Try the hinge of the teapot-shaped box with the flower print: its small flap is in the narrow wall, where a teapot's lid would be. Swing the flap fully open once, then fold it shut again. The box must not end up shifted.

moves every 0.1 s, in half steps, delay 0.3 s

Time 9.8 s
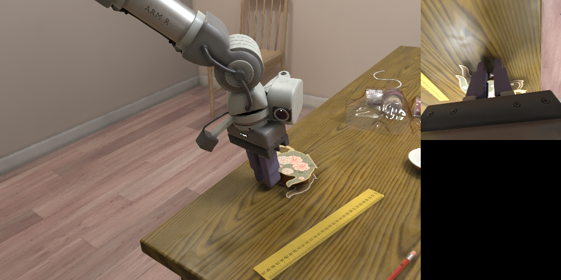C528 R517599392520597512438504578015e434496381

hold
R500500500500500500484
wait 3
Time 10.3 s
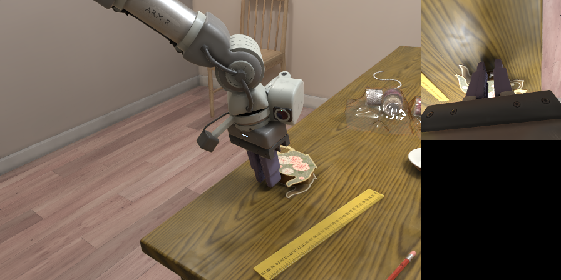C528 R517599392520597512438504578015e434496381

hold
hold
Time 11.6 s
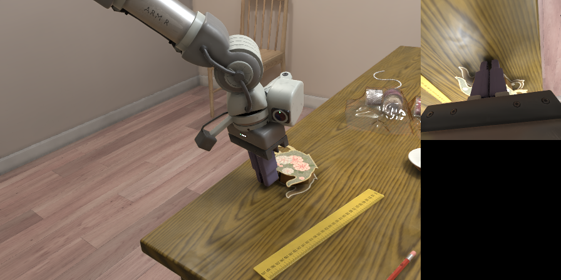C528 R516599393521597512446501584006e434494382

R486500511505542504500
R487500512505542504500
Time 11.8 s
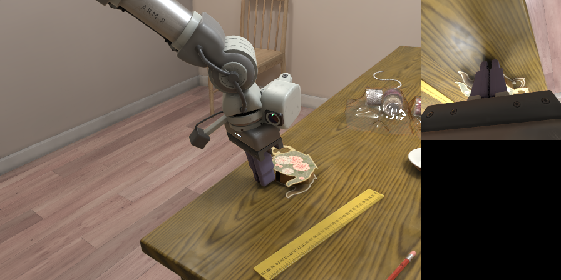C528 R515599393522597511458499591006e433493384

R490500513505542504500
R490498513505542504500
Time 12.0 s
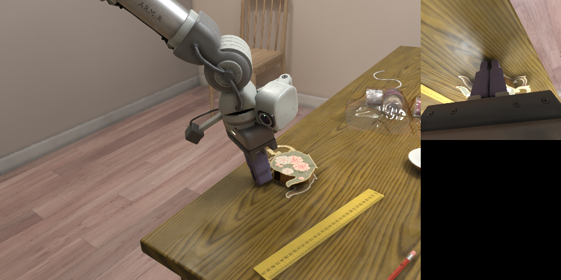C528 R514599394522597510470497595006e433491386

R491500514505544504500
R491500514505542504500
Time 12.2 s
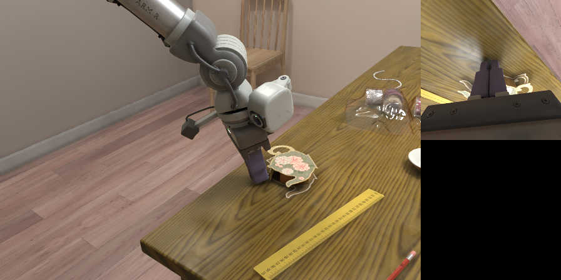C528 R512599396523597508487495599006e432490389

R492500516505542504500
R492500516505542504500
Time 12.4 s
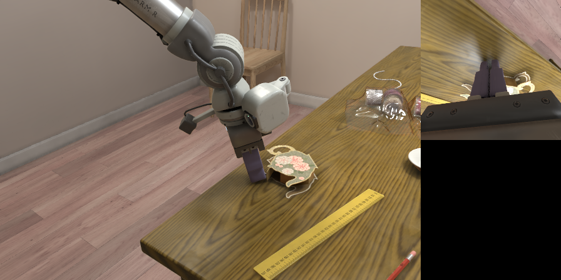C528 R512599396523597507497494600006e432490392

R495498516504542502500
R497500515502542503500
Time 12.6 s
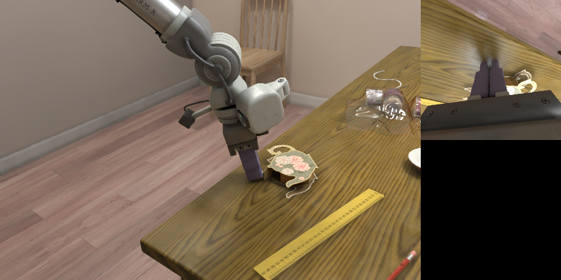C528 R511599398523597505514492599006e431489395

R498500517502542503500
R498500517504542505500
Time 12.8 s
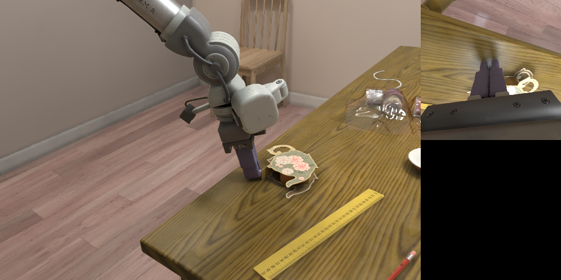C528 R510599400522597503528490596006e430490398

R498500517504542505500
R501500517504542505500
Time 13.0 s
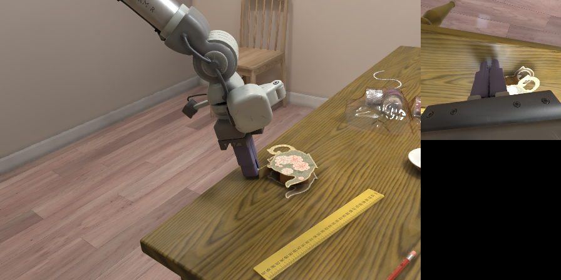C528 R510599401522598502537490592006e430491401

R501500517501542504500
R502500516501542504500
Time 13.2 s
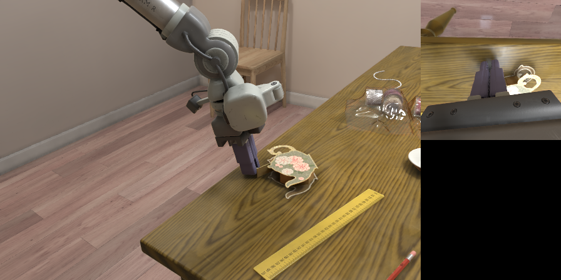C528 R510599402521598500550490586006e429492404

R503500518501542504500
R504500515501542504500
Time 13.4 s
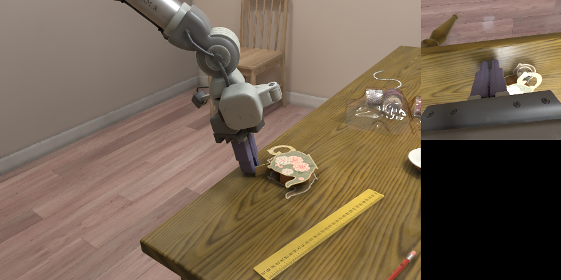C528 R510599404519598497564490576006e429494407

R505500516501542504500
R507500515501542504500
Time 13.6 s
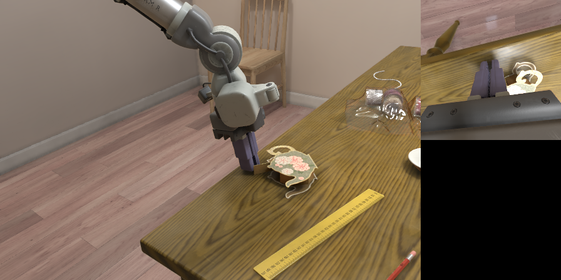C528 R510599405517598496571491569006e429496409

R508500514502542503500
R508502514502542503500
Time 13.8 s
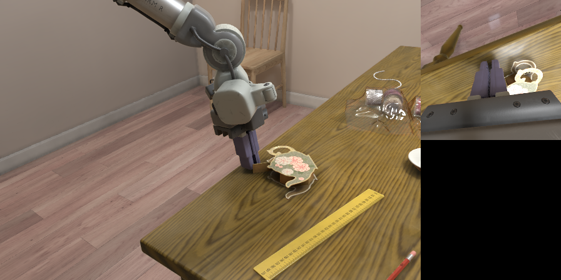C528 R511599407515599493582492556006e428499411

R510502513502542503500
R508500511501536504500
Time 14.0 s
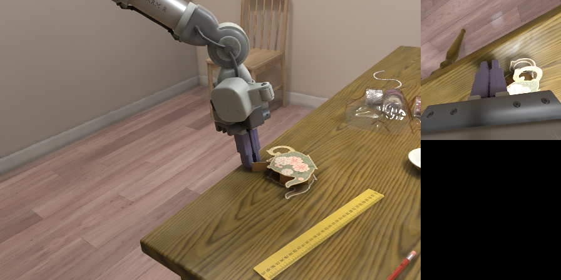C528 R511599408512599491589493544006e429502412

R508502507501528504500
R505502504501516502500
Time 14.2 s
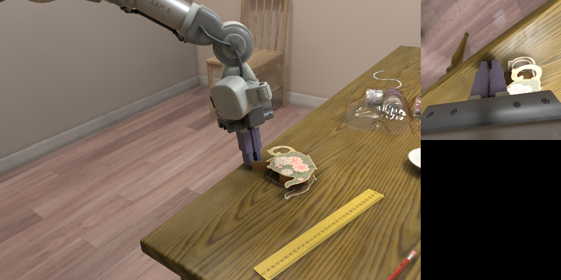C528 R512599410510599490595493532006e429506412

hold
hold
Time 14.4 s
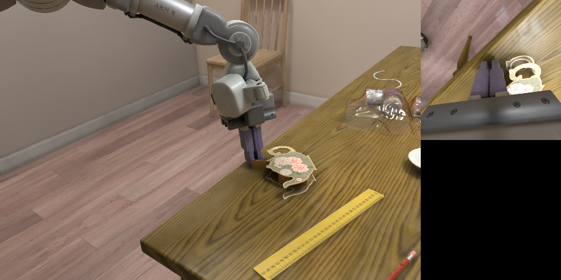C528 R513599410508599490597494524006e430509411

hold
R499502498497492502500
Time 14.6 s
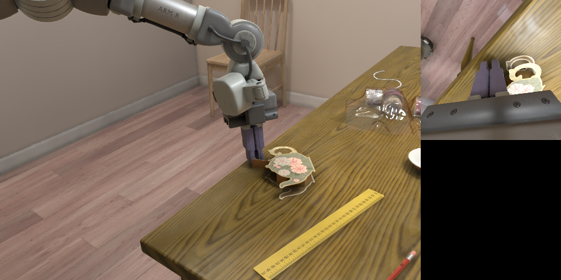C528 R513599411507599489598495519006e430511410

R496502495492484506500
R493502490486474508500
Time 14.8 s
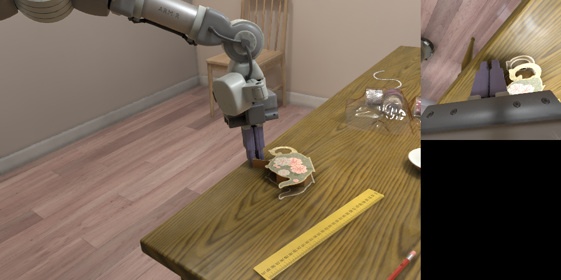C528 R513599411507599489598495519006e430510410

R490502487482466509500
R489502486483460508500
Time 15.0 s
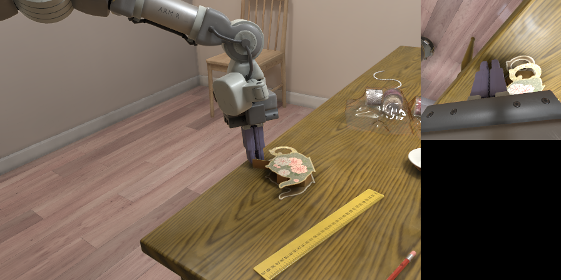C528 R513599410507599488597496523006e430511410

R489500486489458506500
R491500484494456505500
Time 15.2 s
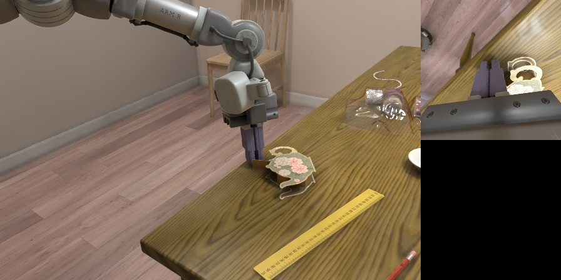C528 R512599409505598483595500532006e430512411

R492500483495456504500
R492498483495456504500
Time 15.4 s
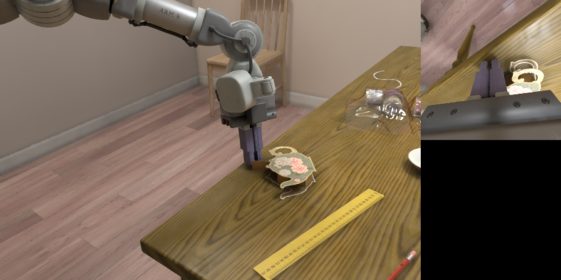C528 R511599408506598480590504544006e429511412

R494498482497458502500
R495498484497458502500
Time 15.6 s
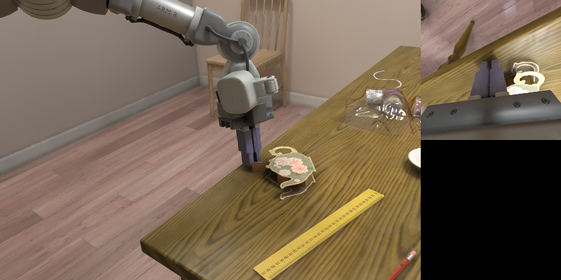C528 R511599407508598480582505556006e429508413

R497500482497456502500e496474501
R498498484497456502500e500480500
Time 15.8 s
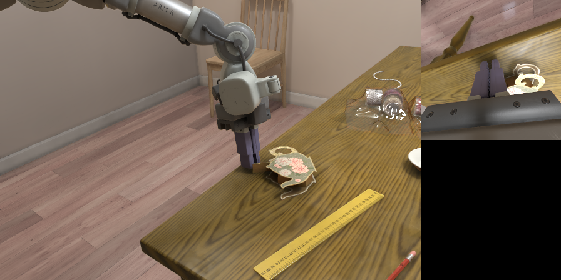C528 R510599405509597480574507567006e428505413

R499498483497456502500
R501498484497458502500
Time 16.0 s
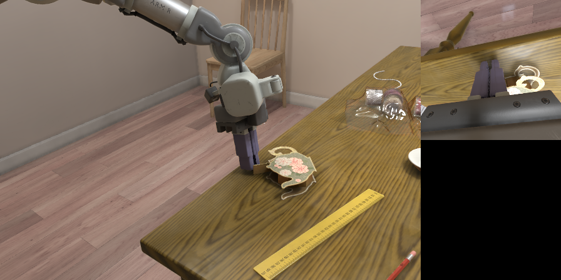C528 R510599404511597480564508576006e428502413

R501498482497458502500
R501500482498458504500
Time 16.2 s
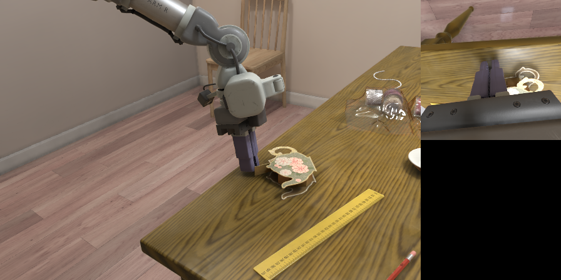C528 R510599402513597481552509585006e428500413

R502498483498458504500
R503500485502458503500
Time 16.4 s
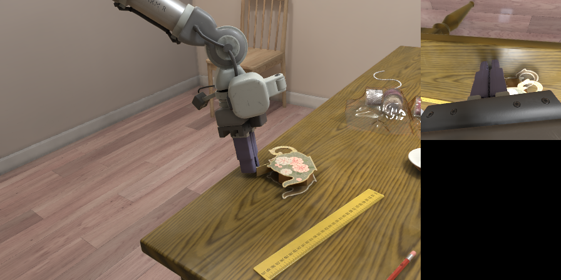C528 R510599401515597482540511591006e428499412

R506498485508458504500
R506498485511458504500
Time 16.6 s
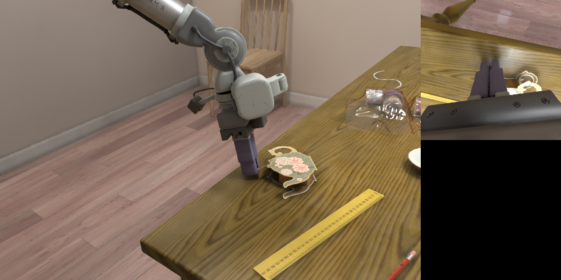C528 R510599399516597484524512596006e429497410

R509498486508458504500
R508500487507458502500
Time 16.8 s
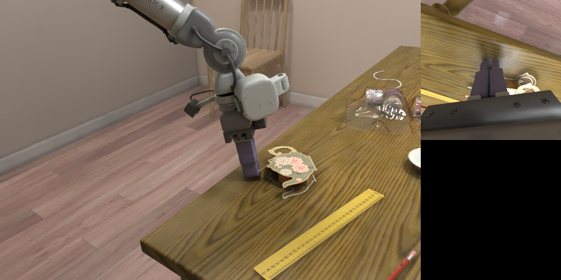C528 R510599398517598487514510598006e430495406

R510500487505458504500
R510500487504456502500
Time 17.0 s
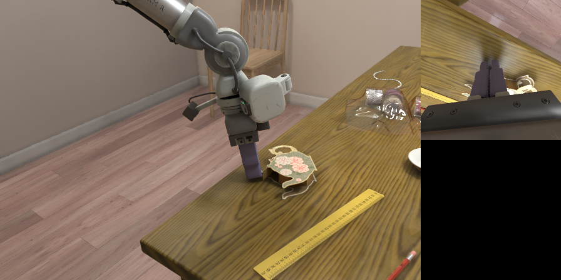C528 R511599396517598493497507600006e431494401

R512500486504456502500
R512500489504456502500
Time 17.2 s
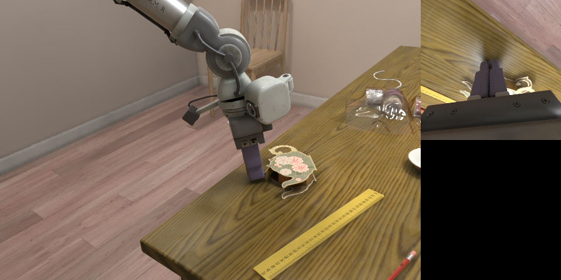C528 R512599395517599496487506599006e432494397

R512500489504458502500
R514500492504460502500
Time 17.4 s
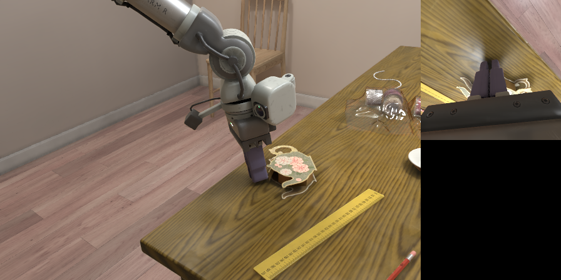C528 R513599394517599500473505596006e432495394

R512500493504462502500
R511500494504466502500
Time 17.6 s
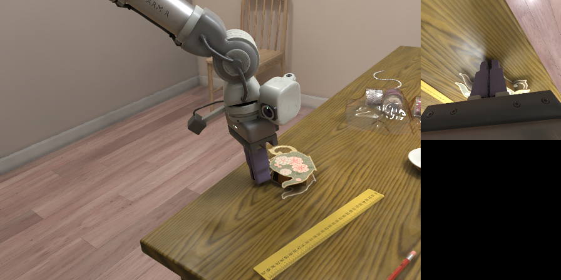C528 R514599393515599503460503592006e433496390

R509500496503470500500
R508500497501476502500
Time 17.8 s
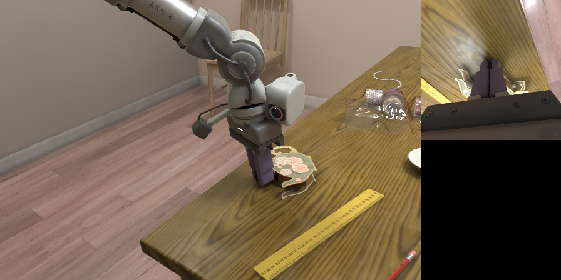C528 R515599393514599506449502586006e434498387

R509500498501482502500
R504500499500490500500
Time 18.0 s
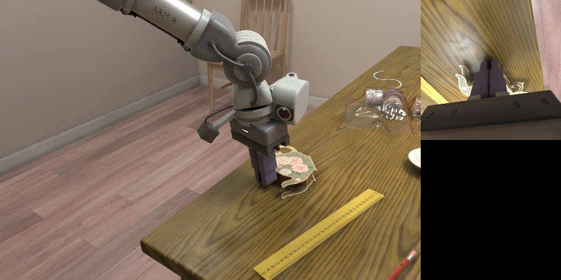C528 R516599392513599508440501580006e434500385

hold
hold
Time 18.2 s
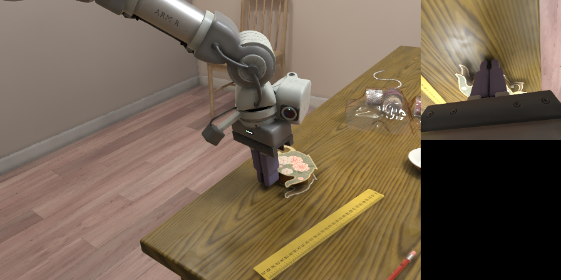C528 R517599392512599509435501576006e435502384

hold
R499498498500500500517
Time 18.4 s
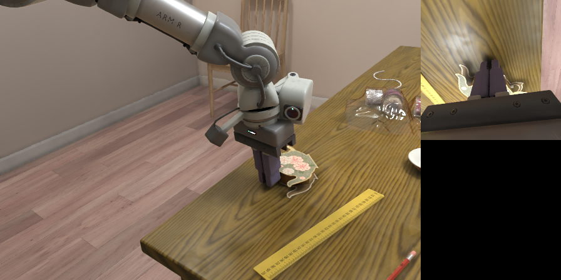C528 R517599392512599509434501575006e435503384

hold
R500498500
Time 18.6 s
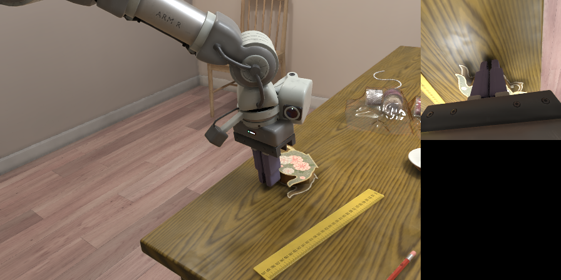C528 R517599392512599509434501575006e435503384

hold
hold
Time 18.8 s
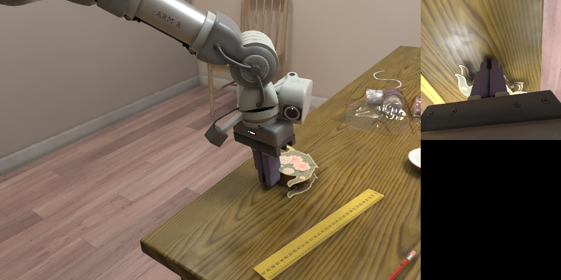C528 R517599392512599509434501575006e435502384

hold
hold
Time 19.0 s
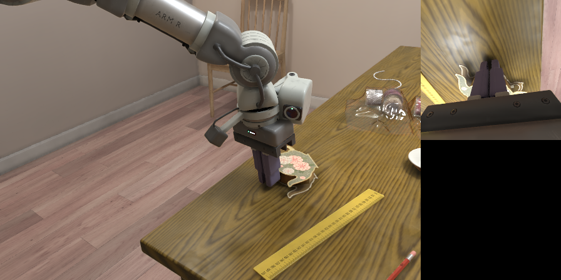C528 R517599392512599509434501575023e435502384

hold
R499498498
R499496498
R496488498
R494476495
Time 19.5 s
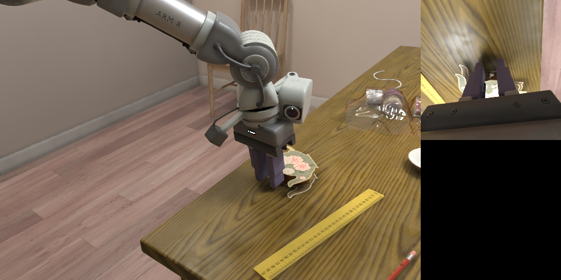C528 R517599392512599509434501575023e435502384

R499462486502502499500
R514454472503506498500
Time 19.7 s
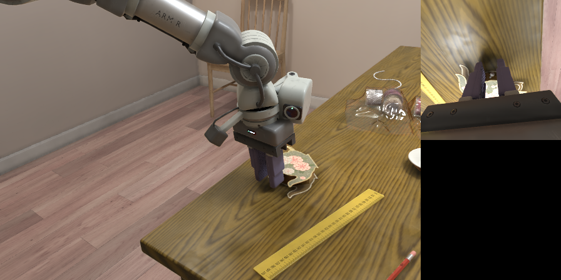C528 R517598392512599509434501575023e435502384

R531460461506510495500
R540482454506514495500
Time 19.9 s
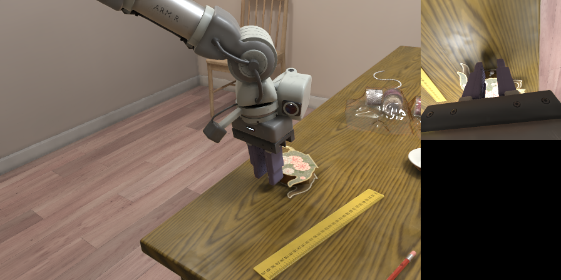C528 R517595391512599510434501575023e434498383

R537510459506512495500
R522534476
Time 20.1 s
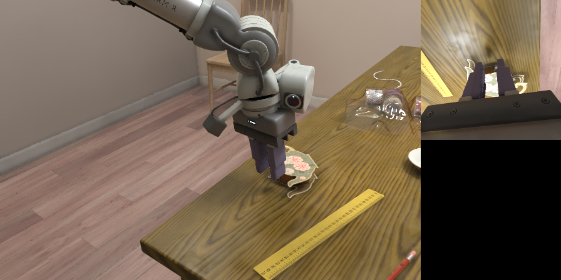C528 R519591387514598511436501577023e434497381

R508538491
R502530499
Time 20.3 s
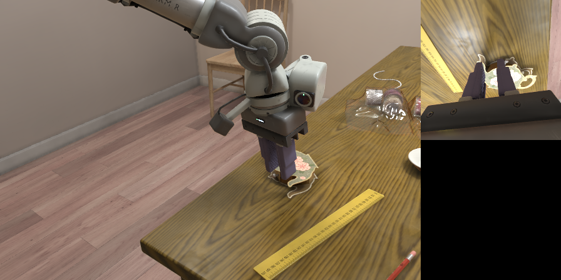C528 R523591383516598512440500580023e435502378

R500518500
hold
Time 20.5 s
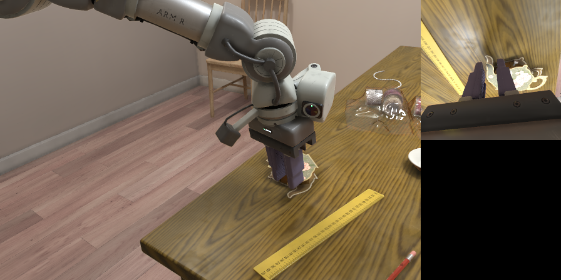C528 R524595382516598513440499580023e435507377

hold
hold
